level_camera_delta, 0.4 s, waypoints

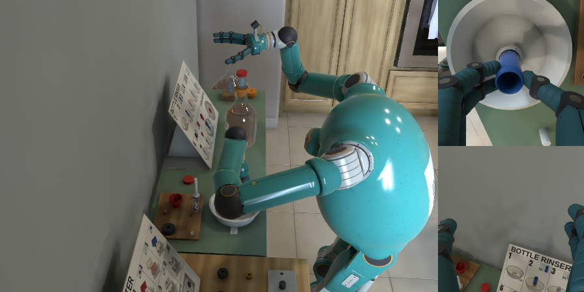R 7 778 1692, -96 7 -26, -26 -16 95, 126, tips 0 -75 146, 12 74 147, -12 74 147. L 44 1181 1401, -1 100 0, -95 -1 31, 22, tips 0 20 146, 12 -19 146, -12 -20 146. Base. Camera 1269, -1 57 82, 100 1 0

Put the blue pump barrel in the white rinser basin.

R500500500 L502502501499597499485t500481492i500513496m500513496 B500500500
